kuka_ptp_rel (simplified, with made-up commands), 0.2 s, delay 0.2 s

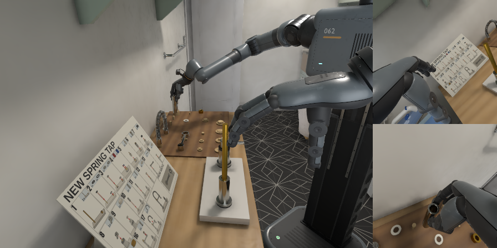R joints -27 73 6 95 32 -59 114, 414 -705 164, 34 1 -94, -6 -100 -3, 8, tips 14 29 123, 25 62 125, 6 45 63, -13 42 57. L joints 58 50 -28 77 91 -67 -29, 717 188 387, 15 -21 -97, -55 79 -26, 96, tips 17 13 122, 29 -106 123, 6 -107 125, -18 -107 121. Torso joints 777. Base. Camera 983 374 570, -46 -78 -42, -85 53 -6

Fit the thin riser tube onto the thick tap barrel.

R: PTP_REL {A1 -1.48, A2 0.94, A3 2.40, A4 6.70, A5 0.75, A6 -2.71, A7 -1.23}
R: GRIP(0.0)
L: PTP_REL {A1 -0.04, A2 -0.01, A3 0.00, A4 -0.03, A5 0.00, A6 0.03, A7 -0.05}
